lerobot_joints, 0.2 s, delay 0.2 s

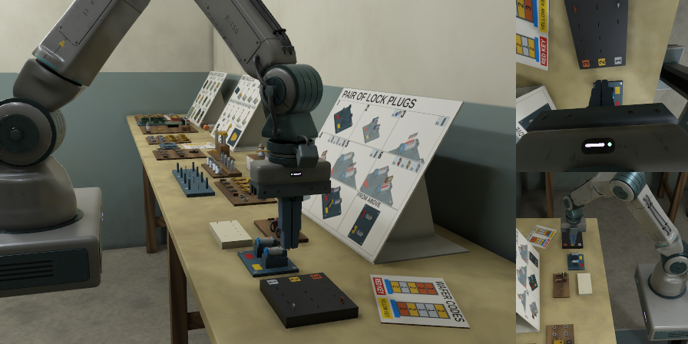R joints 6 33 -36 112 28 45 32, 450 -259 66, 1 1 -100, -100 -1 -1, 0. Torso joints 502. Camera 205 -948 331, 27 94 -22, 96 -27 0
{"j1.pos": 5.5, "j2.pos": 32.6, "j3.pos": -36.0, "j4.pos": 111.5, "j5.pos": 27.8, "j6.pos": 44.5, "j7.pos": 32.1, "grip.pos": 0, "t1.pos": 502.1}

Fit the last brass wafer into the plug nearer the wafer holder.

{"j1.pos": 0.3, "j2.pos": 30.6, "j3.pos": -35.8, "j4.pos": 116.1, "j5.pos": 27.6, "j6.pos": 41.8, "j7.pos": 36.2, "grip.pos": 0, "t1.pos": 502.1}
